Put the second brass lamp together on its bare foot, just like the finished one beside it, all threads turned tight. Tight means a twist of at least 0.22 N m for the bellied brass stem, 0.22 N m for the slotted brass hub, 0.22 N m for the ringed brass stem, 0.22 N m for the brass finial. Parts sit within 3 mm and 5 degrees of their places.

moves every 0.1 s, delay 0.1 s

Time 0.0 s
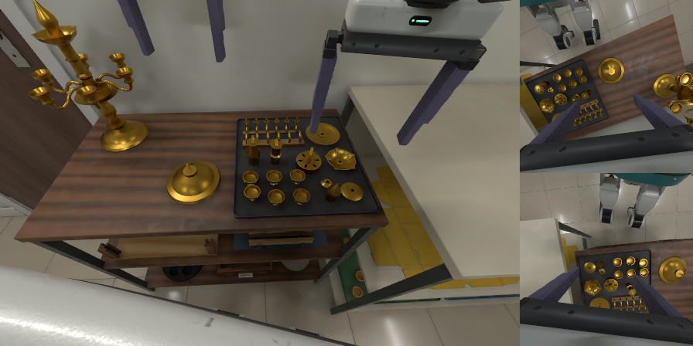C551 R539556314500600500402500521128e598501269 L466540350500600500402500521128e416486295 E511552

hold
B500500502
B500500506
B501500512
B501500518
B501500525
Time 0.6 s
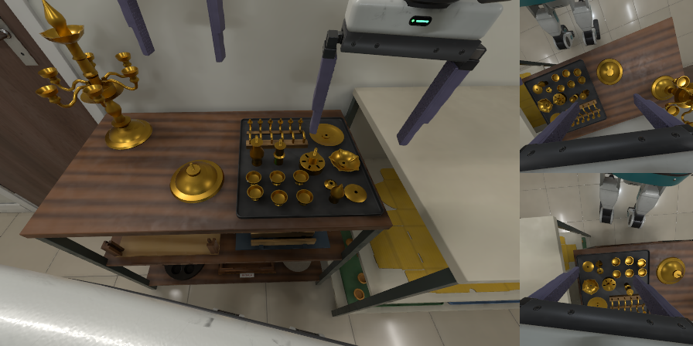C551 R539556314500600500402500521128e599501268 L466540350500600500402500521128e417486296 E511552

L499500500 B501500531
R499500500 B502500536
B502500541
B502500546
B503500552
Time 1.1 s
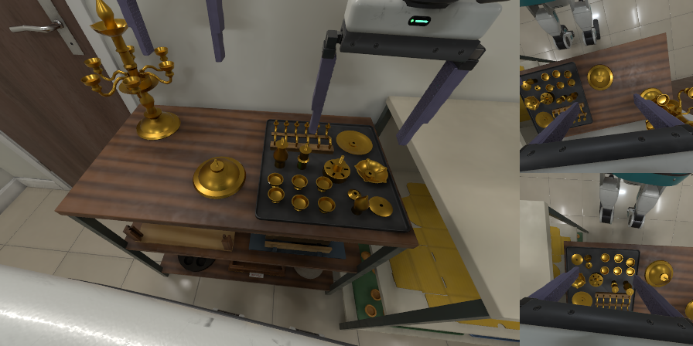C552 R539557314500600500402500521128e599501267 L466540350500600500402500521128e417486296 E511552

L499500499 B503500557
B503500561
R499500500 B503500564
B503501568
B504501572
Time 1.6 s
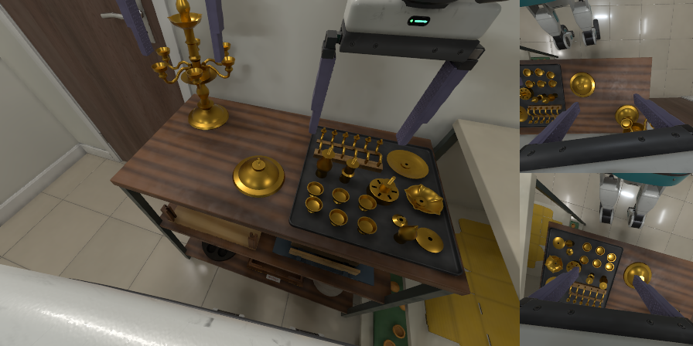C551 R539557314500600500402500521128e599501266 L465540350500600500402500521128e418486297 E511552

L499500500 B504500575
B504500578
B504500580
B504500582
B504500583
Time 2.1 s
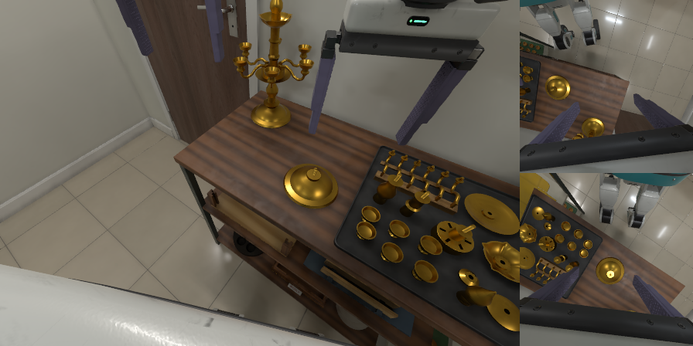C551 R539557314500600500402500521128e599501266 L465540350500600500402500521128e418486297 E511552

B504501583
B504501584
B504500584
B504500584
B504500583
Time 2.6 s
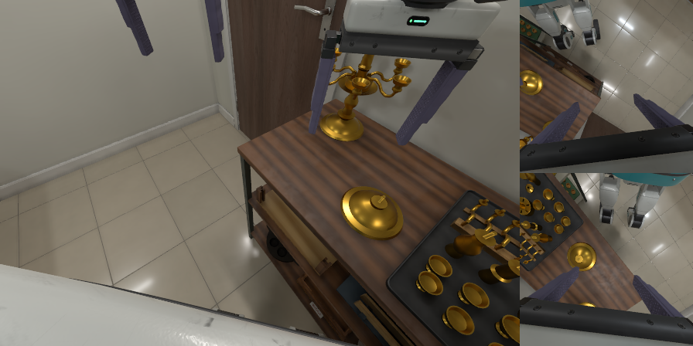C552 R539557314500600500402500521128e600501266 L465540350501600500402500521128e418486297 E511552

B504500581
B504501579
B504501577
B503500575
B503500572
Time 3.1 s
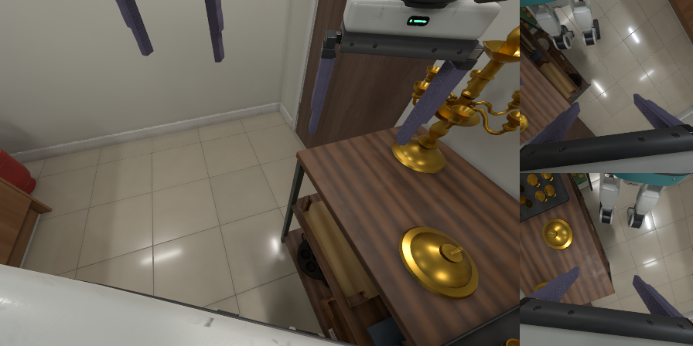C552 R539557314500600500402500521128e599501266 L465540350501600500402500521128e418486297 E511552

B503500568
B503500564
B503500560
B503500556
L501500500 B503500551
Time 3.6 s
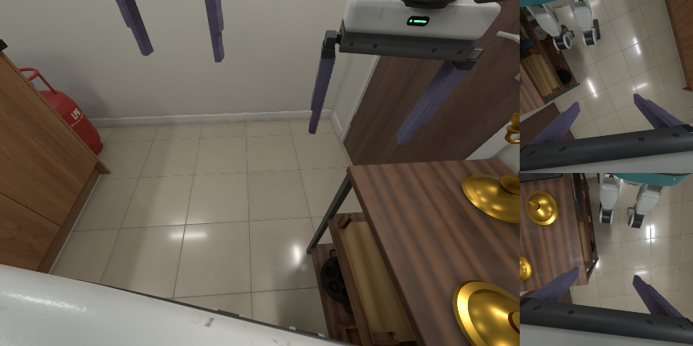C551 R539557314500600500402500521128e599501267 L465540350501600500402500521128e417486296 E511552

B502500546
B502500541
B502500535
R501500500 B502500529
B501500524
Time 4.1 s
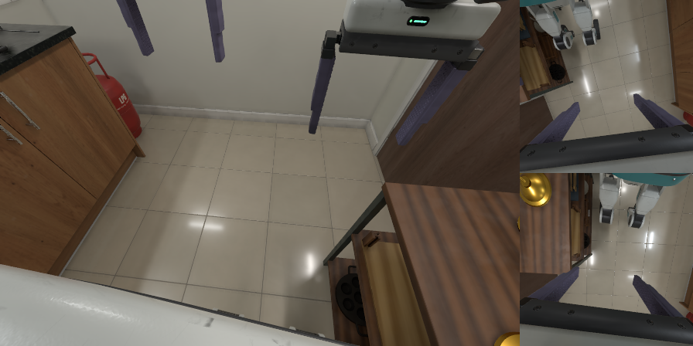C551 R539557314500600500402500521128e598501268 L465540350500600500402500521128e417486296 E511552

L501500500 B501500518
B500500512
R501500500
L501500500 B506500501
B520500500
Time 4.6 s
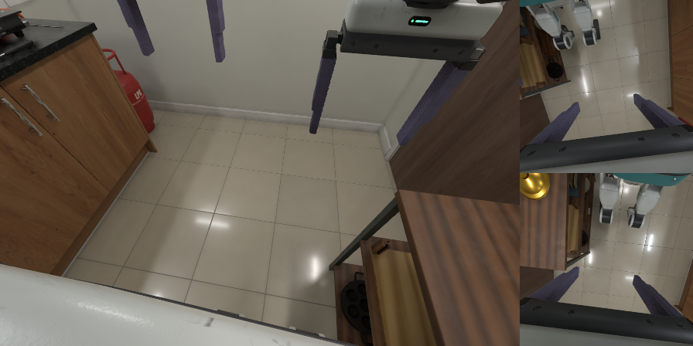C551 R539556314500600500402500521128e598501269 L466540350500600500402500521128e416486295 E511552

B535500500
B547500500
B551500500
B547500500
B536500500
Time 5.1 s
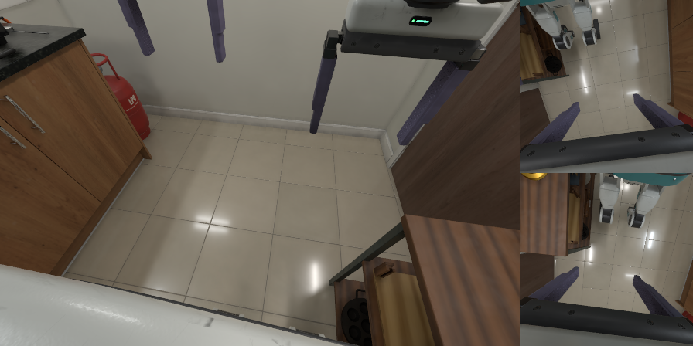C552 R539557314500600500402500521128e598501266 L466541350500600500402500521128e416486292 E511552

B521500501
B506500499
B499500494
B499500487
B501500479
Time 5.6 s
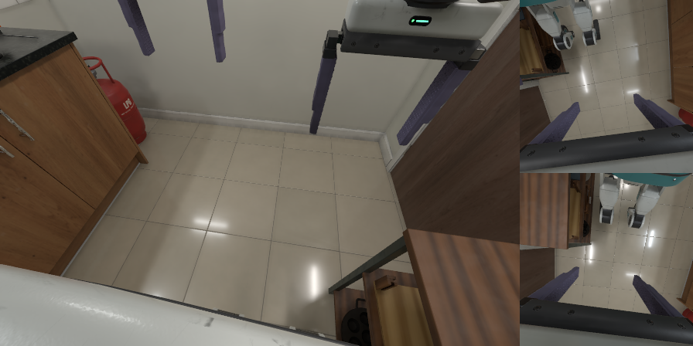C551 R539556314500600500402500521128e598501270 L466540350500600500402500521128e416486295 E511552

B502500471
L501500500 B503500464
R501499499 B503500458
R501500500 B503500452
B504500446
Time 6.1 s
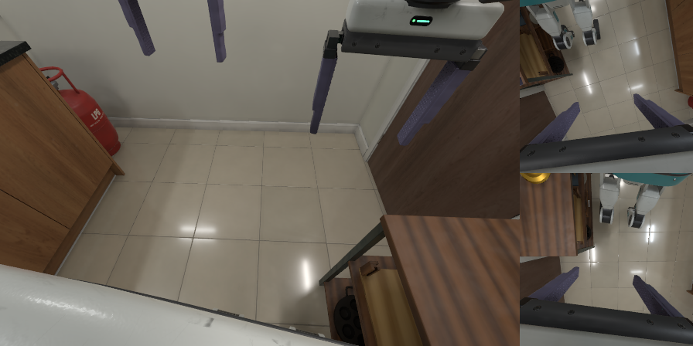C552 R539556314500600500402500521128e597501271 L466540350500600500402500521128e415486294 E511552

B504500441
L501500501 B504500436
B504500431
R501500499 B505500427
B505500424
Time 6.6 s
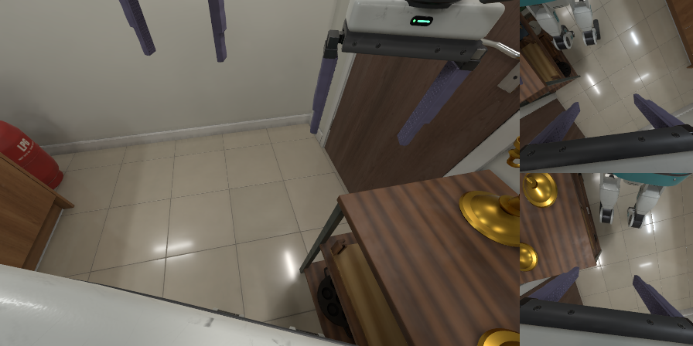C551 R539556314500600500402500521128e597501271 L466540351500600500402500521128e415486293 E511552

B505499422
B505499420
B505500418
B505500417
B505499418
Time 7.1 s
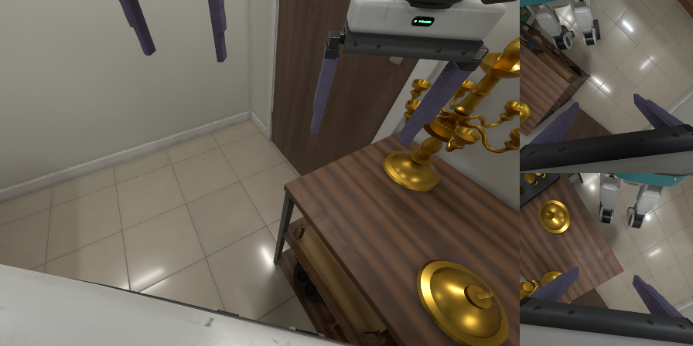C552 R540557314500600500402500521128e597501272 L466540351500600500402500521128e414486293 E511552

B505499419
B505500420
B505500422
B505500425
B504500428
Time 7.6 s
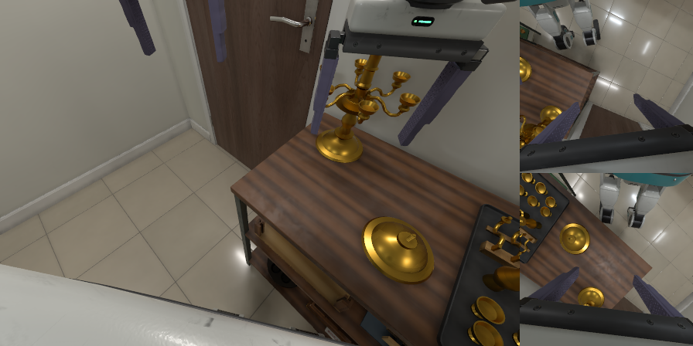C551 R540557314500600500402500521128e597501271 L466540351500600500402500521128e415486293 E511552

B504500432
B504499437
B504499443
B503500448
R499500500 B503500454
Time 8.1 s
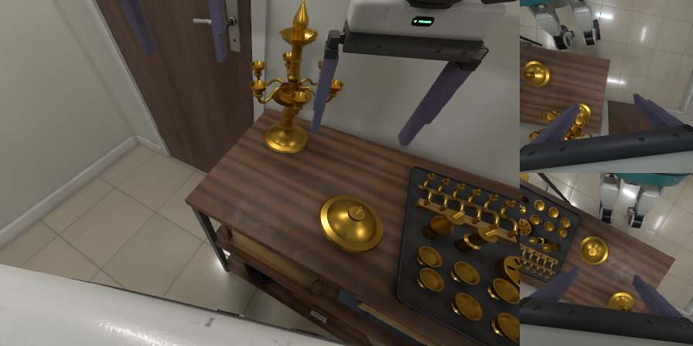C552 R539557314500600500402500521128e597501270 L466540351500600500402500521128e415486294 E511552

L499500499 B502500460
B502500467
B502500474
L499499500 B501500482
L499500500 B501500489
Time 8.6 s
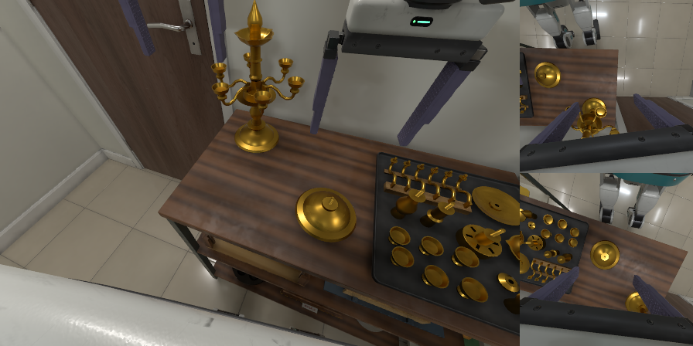C551 R539557314500600500402500521128e598501269 L466540350500600500402500521128e416486295 E511552

R499499500
L499500500
hold
R500500500
hold
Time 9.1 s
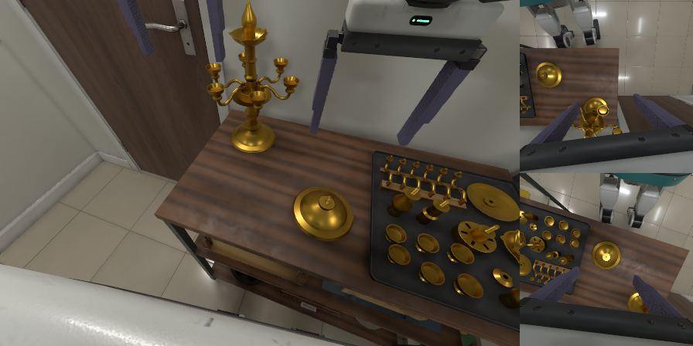C551 R539556314500600500402500521128e598501269 L466540350500600500402500521128e416486295 E511552

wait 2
E490500
E465500
E431500
E401500
E382500
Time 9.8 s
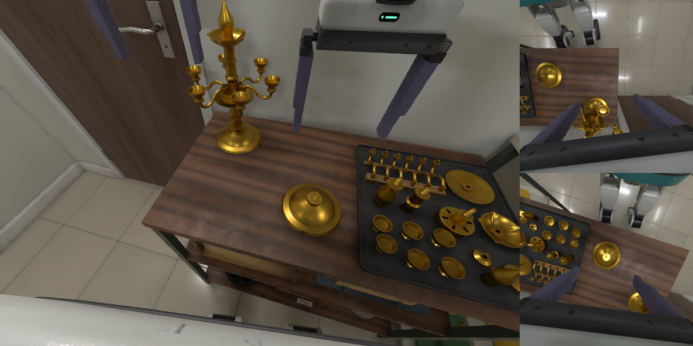C551 R528556318500600500400500508128e593501281 L451540345500600500400500509128e409486284 E504552

E381500
E397500
E429500
hold
hold
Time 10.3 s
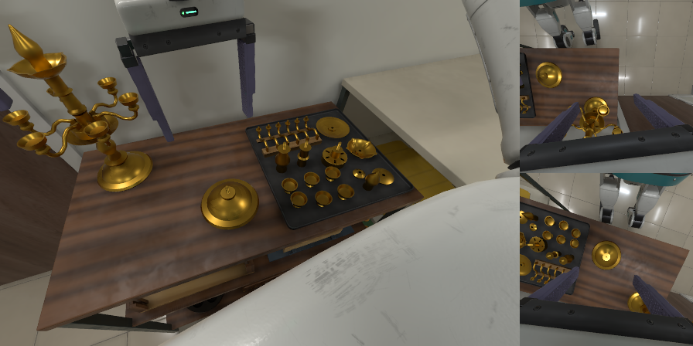C551 R476556320500600500412500453128e550501324 L396540301500600500412500453128e394486227 E471552

hold
hold
hold
hold
R502500500 L500500497
R509499502500503500500 L502500483
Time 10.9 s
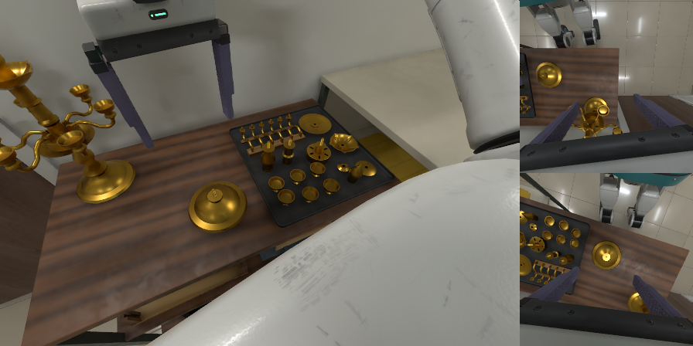C551 R471557319500600500415500448128e545501327 L392540295500600500415500448128e394486221 E468552

R519499505500507500500 L503500468
R533505508500511500500 L503499461
R544512511500514500500 L503499464
R551518514500517500500 L503500479e497500480
R555521515500519499500e555515497 L501500493
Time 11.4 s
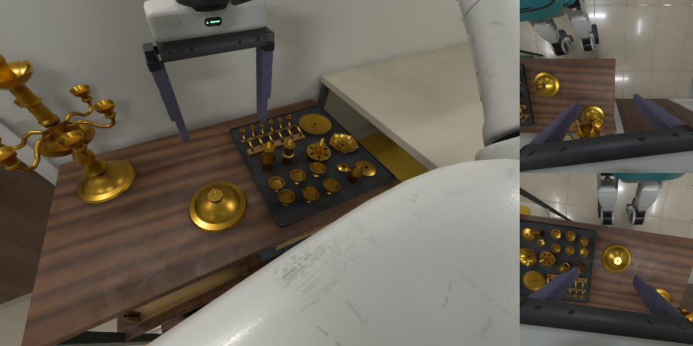C551 R487560323499600500406500465128e559503328 L393540279500600501415500448128e389487206 E468552

R557523515499519499500e556517492
R557524515499519499500
R556524515500519499500
R556525514500519499460
R556526514500519499460
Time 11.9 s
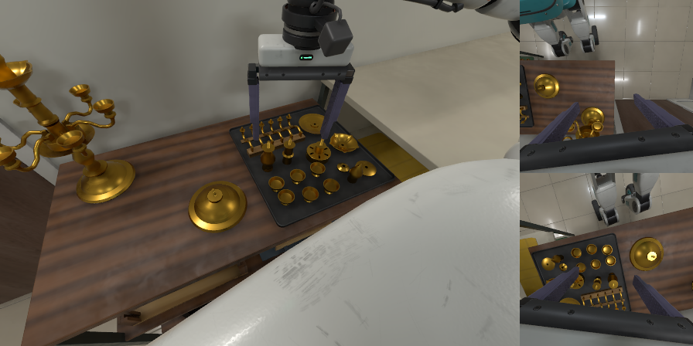C551 R518573331499600500400499501128e590515323 L394540278500600501415500448128e389486204 E468552

R556527514500518499460
R555527514500518499500
R554528514500518499460
R554529514500518499472
R553530514500518499500
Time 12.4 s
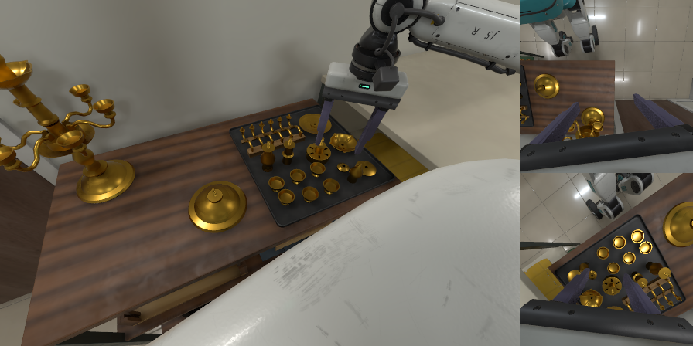C551 R549588338499600499407500536071e613531306 L394540278500600500415500448128e389486204 E468552

R550531513501517499500
R545530512501515499500e515516471
R537527510500512499500
R528524508500510500500
R519523505501506499500
